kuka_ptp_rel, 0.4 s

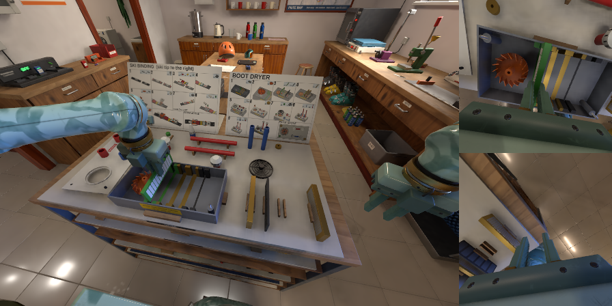R joints 115 71 -106 127 -119 105 -134, 385 -310 138, 0 0 -100, -42 -91 0, 28. L joints 102 66 -95 123 121 -105 91, 414 287 123, 5 1 -100, 0 -100 -1, 9. Torso joints 314. Base. Camera 156 14 493, 71 12 -70, 17 -98 0

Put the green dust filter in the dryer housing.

L: PTP_REL {A1 -0.78, A2 -0.24, A3 -0.50, A4 -0.01, A5 -0.77, A6 0.29, A7 0.11}
L: GRIP(0.2)
